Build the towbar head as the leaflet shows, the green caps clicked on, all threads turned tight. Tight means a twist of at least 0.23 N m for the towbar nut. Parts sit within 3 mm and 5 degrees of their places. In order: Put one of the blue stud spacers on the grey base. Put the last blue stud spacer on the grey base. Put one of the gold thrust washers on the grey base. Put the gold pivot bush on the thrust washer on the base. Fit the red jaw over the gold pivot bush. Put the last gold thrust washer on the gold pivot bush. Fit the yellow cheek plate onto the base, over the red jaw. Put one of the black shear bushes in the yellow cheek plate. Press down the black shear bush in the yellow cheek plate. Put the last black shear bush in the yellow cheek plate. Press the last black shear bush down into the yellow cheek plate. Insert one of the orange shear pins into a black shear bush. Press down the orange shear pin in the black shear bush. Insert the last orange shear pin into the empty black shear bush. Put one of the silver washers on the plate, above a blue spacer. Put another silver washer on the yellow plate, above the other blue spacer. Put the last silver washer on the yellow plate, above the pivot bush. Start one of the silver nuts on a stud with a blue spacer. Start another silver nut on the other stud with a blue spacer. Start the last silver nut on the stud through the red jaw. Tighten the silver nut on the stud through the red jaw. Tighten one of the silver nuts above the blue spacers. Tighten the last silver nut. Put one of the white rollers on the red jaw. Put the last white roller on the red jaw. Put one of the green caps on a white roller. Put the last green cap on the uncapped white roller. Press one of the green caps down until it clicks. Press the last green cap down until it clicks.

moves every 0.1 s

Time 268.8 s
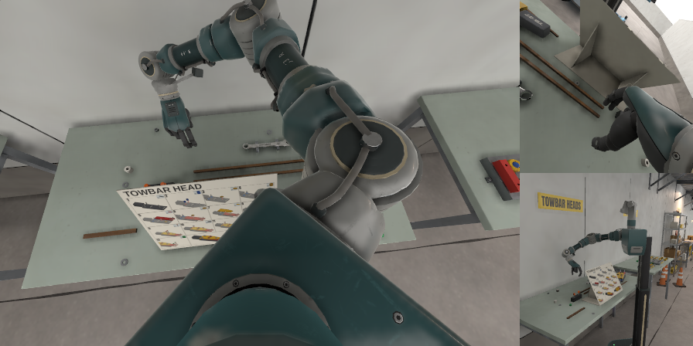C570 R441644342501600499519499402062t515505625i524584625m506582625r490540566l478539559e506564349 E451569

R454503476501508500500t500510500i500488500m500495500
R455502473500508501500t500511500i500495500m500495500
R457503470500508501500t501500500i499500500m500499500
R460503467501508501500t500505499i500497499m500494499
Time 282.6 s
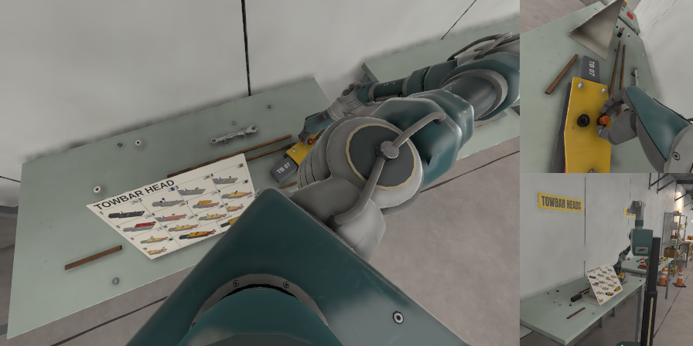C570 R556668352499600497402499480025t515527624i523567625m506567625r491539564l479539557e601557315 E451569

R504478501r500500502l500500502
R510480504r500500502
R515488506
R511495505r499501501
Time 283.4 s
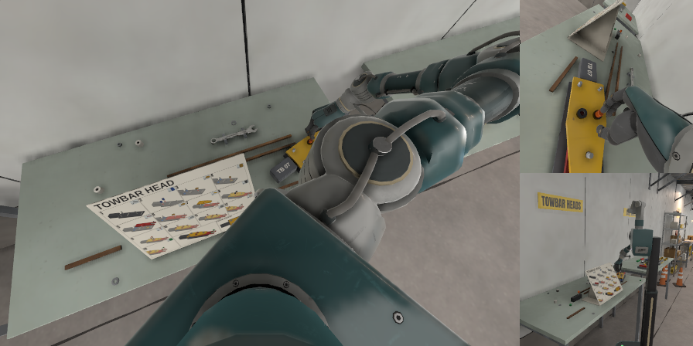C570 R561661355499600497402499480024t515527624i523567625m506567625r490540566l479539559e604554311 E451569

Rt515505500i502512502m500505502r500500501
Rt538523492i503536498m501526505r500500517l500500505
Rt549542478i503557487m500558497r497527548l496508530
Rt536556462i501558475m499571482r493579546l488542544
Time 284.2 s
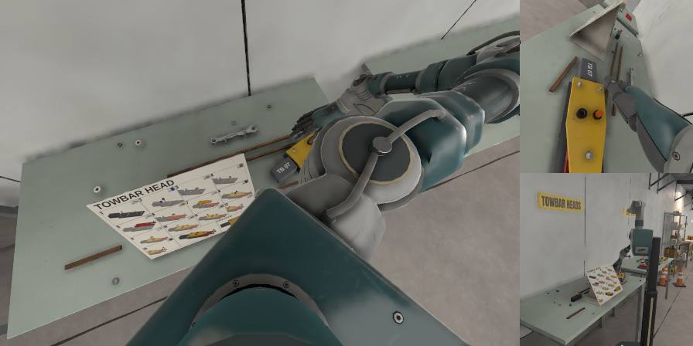C570 R561661355499600497402499480027t559603574i526640601m505650605r483639603l458615593e604554311 E451569

Rt497493510i501488511m500448524r501478513l500495504
Rt489485516i502477517m500403501r505423513l508460513
Rt481480516i502480514m501404454r507399475l518426492
Rt479482510m501441441r506426441l518432461
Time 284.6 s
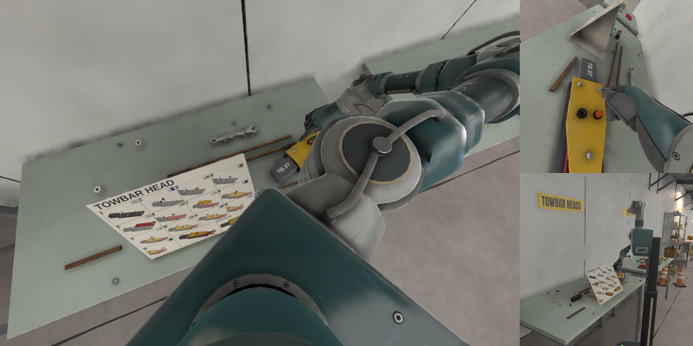C570 R561661355499600497402499480000t543586592i529618618m505543592r489548600l464553598e604554311 E451569

Rt486490505i500490505l518465451
Rt493497500i500493503m500499489
Rt499498501m500501494l499500489
R501499500t500498500
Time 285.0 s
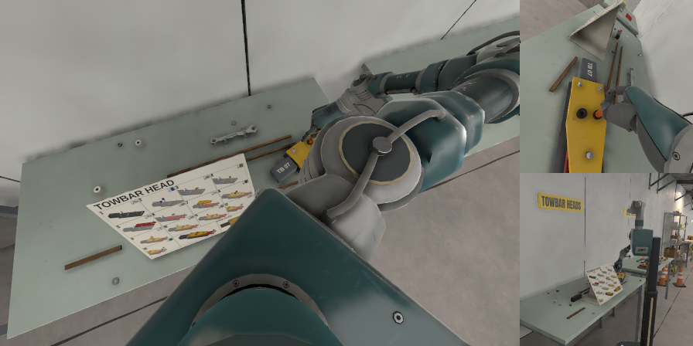C570 R561661355499600498402499480000t533580594i529610621m505540566r490537559l478537556e604554311 E451569

R510494504501500499500m500501496r500500499l500501498
R520490509
R523495509501500500500t499500500e501505498
R518503508502500500500t499500500e500510499
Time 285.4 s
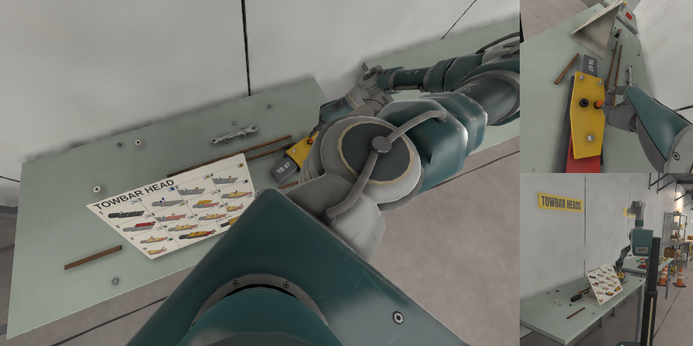C570 R569659359500600499402499480000t533578595i529610621m505540564r490537558l478538554e604553310 E451569

R509505504e498506503
Re498503503
hold
hold
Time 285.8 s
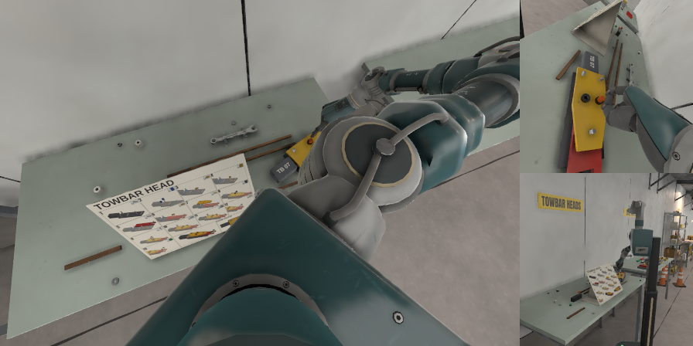C570 R571660360500600500402500480000t533578595i529610621m505540564r490537558l478538554e604555310 E451569

hold
hold
R501506500
R502512500
R501511500
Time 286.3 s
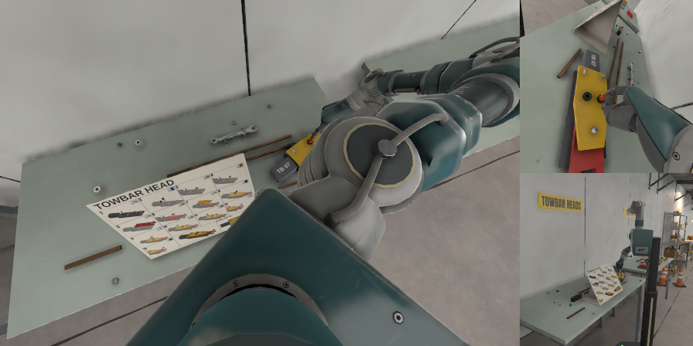C570 R571663360500600500402500480000t533578595i529610621m505540564r490537558l478538554e603557311 E451569

R499506500
R499504499
R500503499e496503507
R501503500e488491521
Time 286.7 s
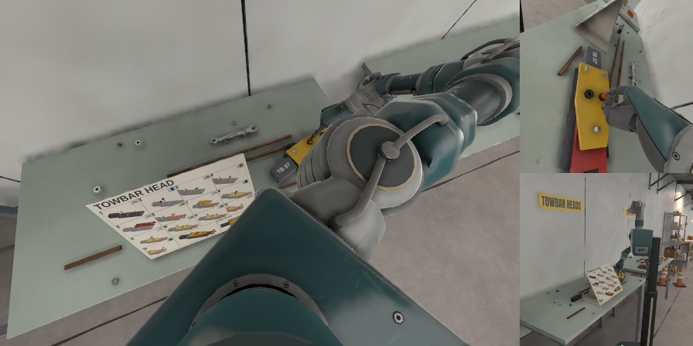C570 R572665360500600500402500480000t533578595i529610621m505540564r490537558l478538554e602558313 E451569

R502506501e479484534
R502509501e478490532
R502510501i500496501e483498522
R502510501i499495502e486502518
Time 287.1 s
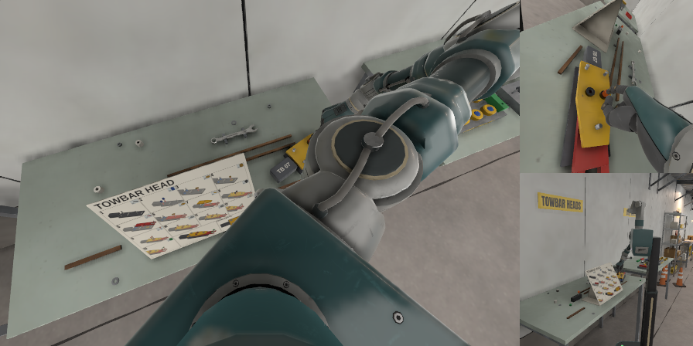C570 R573667361498600499402498480000t533578595i530617618m505540564r490537558l478538554e596553323 E451569

R502512501e485503518
R502513501i498492504e484502518
R502513501i498489505
R500512500502500495500i498486507
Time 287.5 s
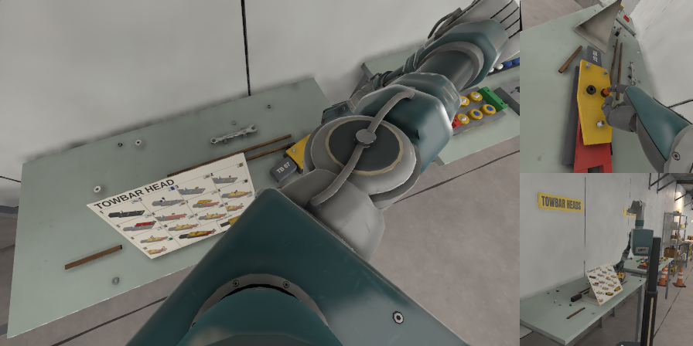C569 R574669362495600498402495480000t533578595i530622615m505540564r490537558l478538554e591553329 E451569

Ri498484508
Ri497482508
Ri497481508
Ri497480509
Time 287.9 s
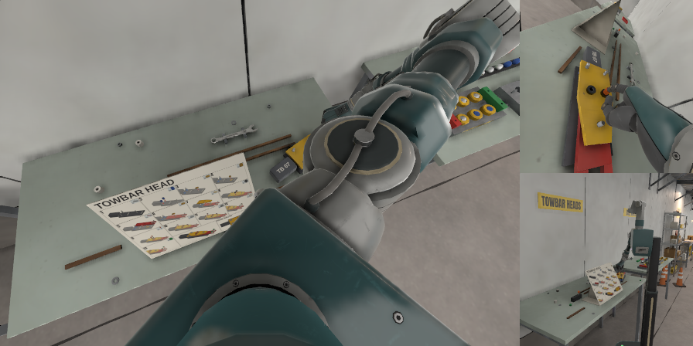C569 R573669362493600498402493480000t533578595i530621616m505540564r490537558l478538554e590554330 E451569

Ri496478509
R500511501i496477509
Ri496476509
Ri496475509
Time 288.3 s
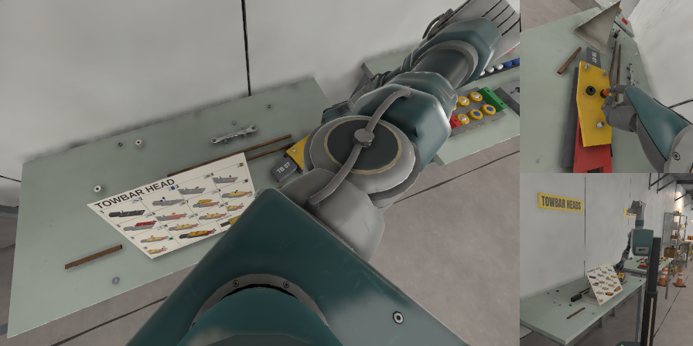C569 R573669362493600498402493480000t533578595i530619617m505540564r490537558l478538554e590554331 E451569

R499507499i496474509
R498502498i496473509
R497498498i496473508
R497494498i496473507
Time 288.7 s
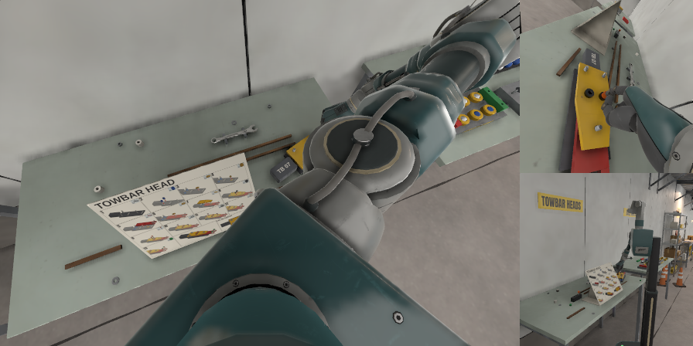C569 R572667361495600498402494480000t533578595i529610622m505540564r490537558l478538554e593552327 E451569

R498492498i496476505
R499492499
R499491499i501503499
R498491498i503518496
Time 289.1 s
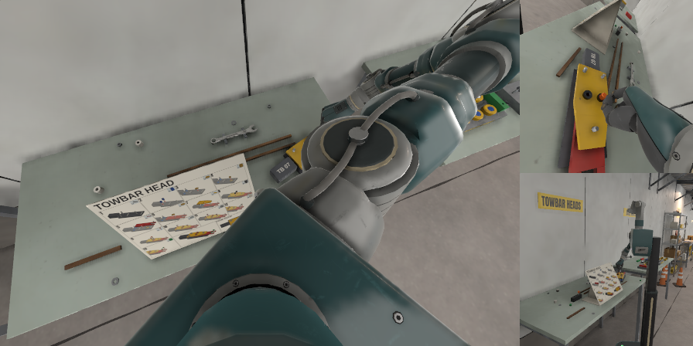C570 R571663360499600500402499480000t533578595i525589626m505540564r490537558l478538554e596548322 E451569

R499494498i503519496
R499497499i502514496e493497508
hold
hold
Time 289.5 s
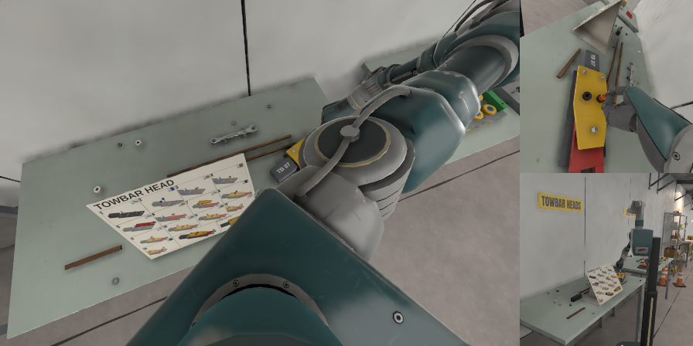C570 R572662360500600500402500480000t533578595i528609622m505540564r490537558l478538554e596546323 E451569

hold
hold
hold
R499499498
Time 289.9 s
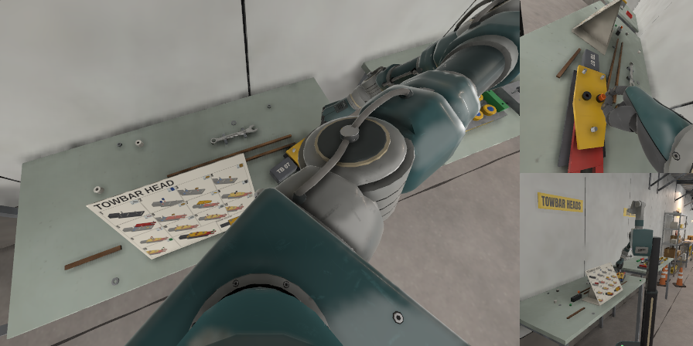C570 R572662360500600500402500480000t533578595i529609621m505540564r490537558l478538554e596546322 E451569

R499499498
hold
hold
R499489498
R499477499
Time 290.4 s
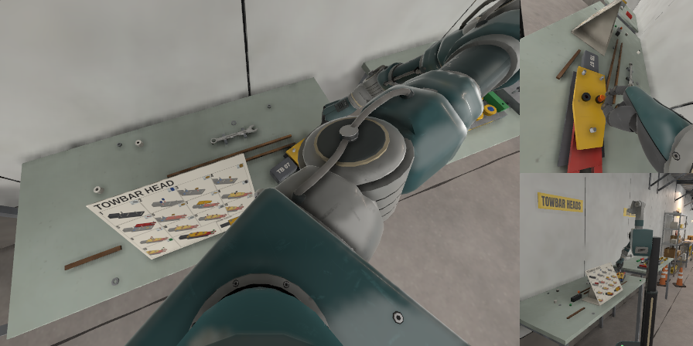C570 R572659359500600500402500480000t533578595i529609621m505540564r490537558l478538554e597545321 E451569

R499468499
R499467498
R499471499
R499478500
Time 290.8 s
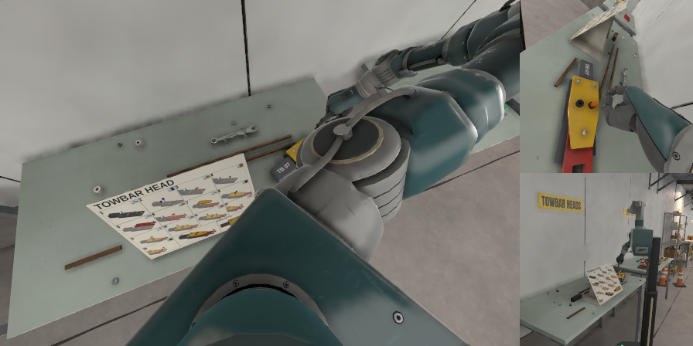C570 R572647360500600500402500480000t533578595i529609621m505540564r490537558l478538554e600538315 E451569

R499488500
R499495499
hold
hold
R499500499500500499500
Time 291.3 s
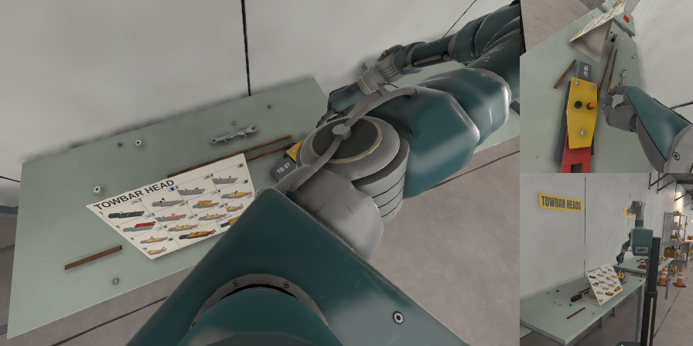C570 R572645360500600500402500480000t533578595i529609621m505540564r490537558l478538554e601536313 E451569

hold
R498500499
R496501500500499500500
R491502501499496501500e498510506
